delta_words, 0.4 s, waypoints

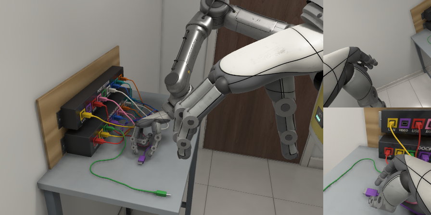R -41 556 762, -13 82 -56, -98 -1 22, 16, tips 15 28 134, 16 73 135, 7 47 81, -11 43 71. L 97 189 285, 0 100 0, 100 0 -8, 104, tips 9 10 133, 25 -112 135, 6 -113 135, -11 -113 131. Base. Camera 585, 2 46 89, 100 -4 0

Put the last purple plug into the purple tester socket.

R left 3 down 13 near 5 tipaway 0 open 1t499500500i500500500m500500500r500500500 L away 1 tipaway 0 B500500500
